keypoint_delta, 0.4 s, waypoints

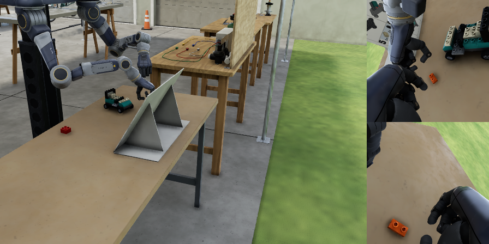R -169 639 1715, 0 100 -1, 96 0 27, 8, tips 17 30 105, 18 63 106, 6 43 73, -10 40 65, -21 39 59. L -212 571 1872, 0 100 0, -16 0 99, 55, tips 15 1 125, 15 -94 126, 6 -44 74, -10 -40 66, -21 -39 60. Base. Camera 684, 1 40 92, 100 -4 0

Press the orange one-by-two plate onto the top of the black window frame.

R497510512494500501503500503t499497501i499504502m500500501r500500501l500500501 L500500500500500505501500496t500500500i500499500m500500500r500500500l501500500 B500500500
